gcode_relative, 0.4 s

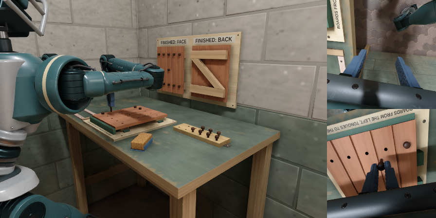R 429 -112 109, -1 -1 -100, 50 87 -1, 14. L 303 104 116, 1 1 -100, -80 61 0, 61. Base. Camera -482 -709 361, 91 32 -26, 33 -94 -1

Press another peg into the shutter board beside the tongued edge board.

T1 G91 G1 X-1.6 Y15.9 Z0.0 A0.0 B0.0 C0.0 S0.4
